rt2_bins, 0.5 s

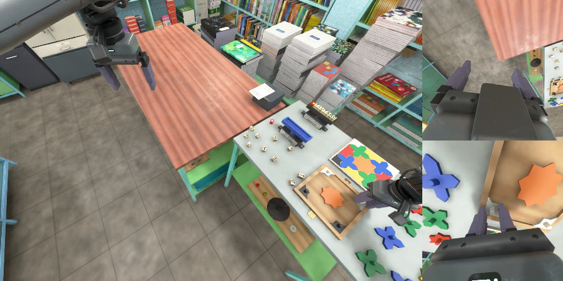R 329 -556 829, 0 0 -100, 50 87 0, 28. L 604 214 1128, 0 0 -100, 0 -100 0, 94. Base. Camera 229 -1 1417, 53 -1 -85, -2 -100 0

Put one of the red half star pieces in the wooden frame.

0 127 123 142 128 128 134 178 128 128 128 128 128 128 0 128 128 128
